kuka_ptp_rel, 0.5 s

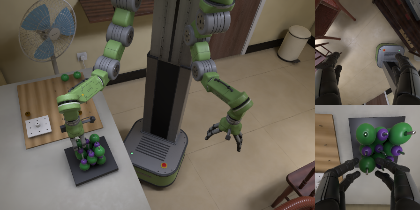R joints -1 25 18 64 129 136 81, 596 -190 954, 0 0 -100, 66 75 0, 37, tips 19 -27 146, 18 26 146, -18 26 146, -18 -26 146. L joints 40 -36 74 74 59 -147 109, 334 411 987, 0 0 -100, 0 -100 0, 126, tips 18 74 147, 18 -74 147, -18 -74 147, -18 74 147. Torso joints 817. Base. Camera 1144 317 1993, -65 -19 -74, -37 93 8

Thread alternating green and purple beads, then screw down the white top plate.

R: PTP_REL {A1 2.36, A2 -6.81, A3 13.62, A4 0.79, A5 -12.87, A6 16.44, A7 -15.25}
R: GRIP(39.7)
R: SET_thumb({thumb_x -1.0, thumb_y -1.6, thumb_z 1.1})
R: SET_index({index_x 0.0, index_y 1.4, index_z 1.1})
R: SET_middle({middle_x 0.0, middle_y 1.3, middle_z 0.8})
R: SET_ring({ring_x 0.0, ring_y -1.2, ring_z 1.0})
L: PTP_REL {A1 0.00, A2 -0.16, A3 0.08, A4 0.13, A5 0.03, A6 -0.04, A7 0.03}
